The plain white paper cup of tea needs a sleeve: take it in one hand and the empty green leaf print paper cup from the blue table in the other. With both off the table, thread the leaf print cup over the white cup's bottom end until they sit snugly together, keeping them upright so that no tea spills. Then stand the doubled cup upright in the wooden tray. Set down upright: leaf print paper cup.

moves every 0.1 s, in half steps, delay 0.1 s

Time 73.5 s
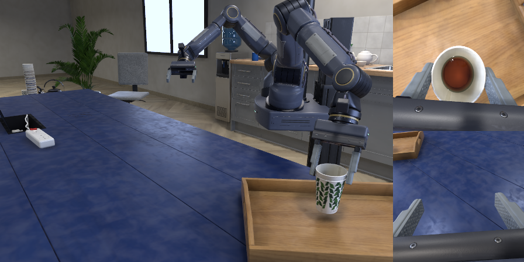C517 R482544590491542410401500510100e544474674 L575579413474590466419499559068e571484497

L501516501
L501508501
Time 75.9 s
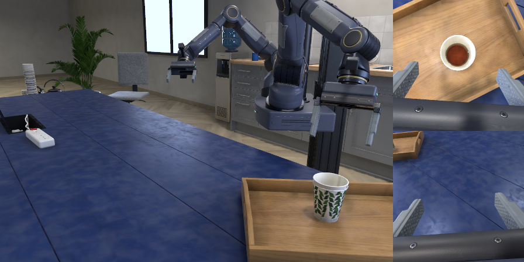C517 R482544590491542410401500510100e544474674 L582555422474590465419500559110e575468510

L507476507
hold
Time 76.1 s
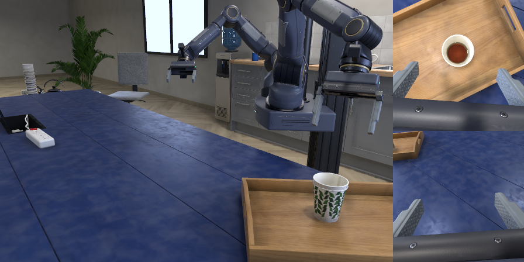C517 R482544590491542410401500510100e544474674 L583550423474590465419500559110e576466512

hold
hold
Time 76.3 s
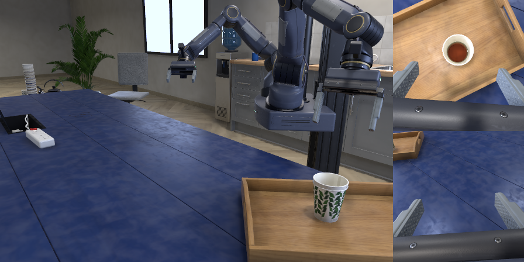C517 R482544590491542410401500510100e544474674 L583549423474590465419500559110e576465512

hold
L501498501
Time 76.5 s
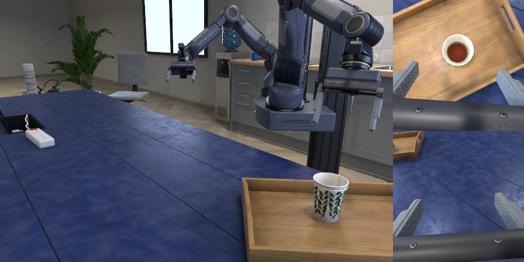C517 R482544590491542410401500510100e544474674 L583549423474590465419500559110e576465512

hold
hold
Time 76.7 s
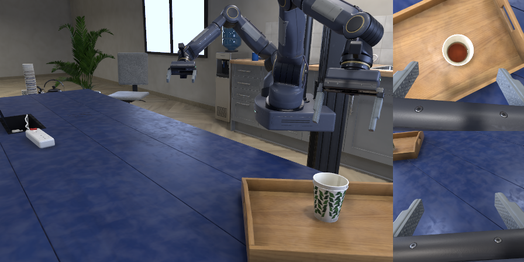C517 R482544590491542410401500510100e544474674 L583549423474590465419500559110e576465512

hold
hold
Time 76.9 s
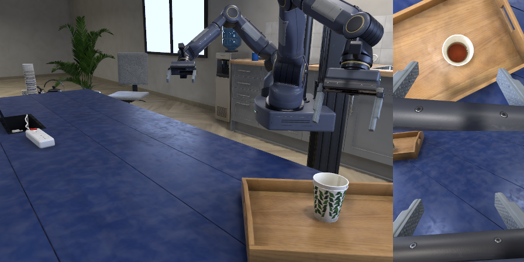C517 R482544590491542410401500510100e544474674 L583549423474590465419500559110e576465512

done
